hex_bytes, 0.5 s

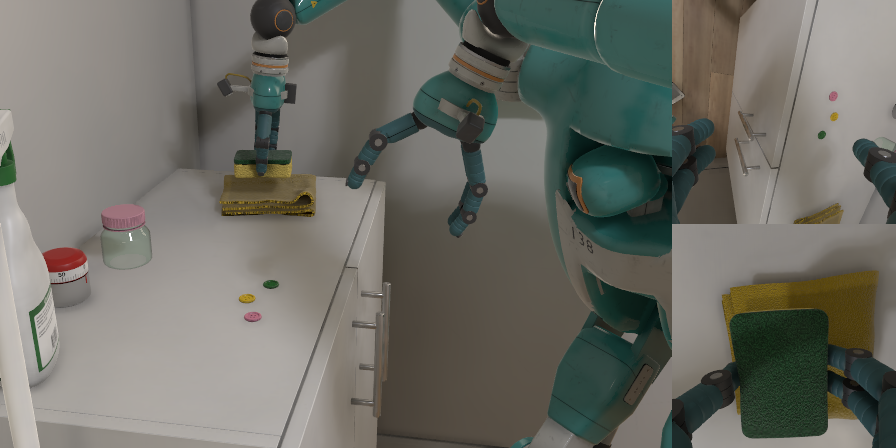R -121 348 1177, -10 100 0, -2 0 100, 56, tips 0 -38 145, 12 35 147, -12 35 146. L 84 269 761, -40 91 6, -92 -40 0, 110, tips 0 64 146, 12 -62 147, -12 -63 147. Camera 429, 0 37 93, 100 -1 0

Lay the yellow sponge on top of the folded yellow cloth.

7AD8CE9D07F28017DFAC280080080080080080080080080080080080080080080020F800800800800800800800800800
